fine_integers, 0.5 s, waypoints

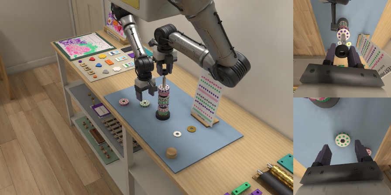R -83 -125 873, 0 3 -100, 100 7 0, 66. L -102 2 1074, 0 0 -100, -98 19 0, 35. Camera 592 902 1737, -45 -68 -58, -83 55 0
-8344,-12492,87329,-21292,-22817,-315,6616,-10172,185,107426,-20034,24198,-29,3520

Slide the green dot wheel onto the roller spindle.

-8224,-12896,85783,-21356,-22853,-188,6616,-10704,-231,106612,-20009,24253,-43,3203
